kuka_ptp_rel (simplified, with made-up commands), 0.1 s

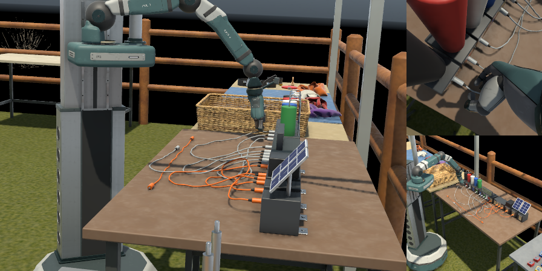R joints -69 71 69 32 109, 265 615 59, -42 49 -76, 64 -43 -63, 11, tips 17 28 107, 17 65 107, 7 43 73. Torso joints 799. Base. Camera 2299 -520 498, -90 39 -21, 39 92 4

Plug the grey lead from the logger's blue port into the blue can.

PTP_REL {A1 0.17, A2 -2.92, A3 5.60, A4 -4.37, A5 -5.74}
GRIP(10.5)
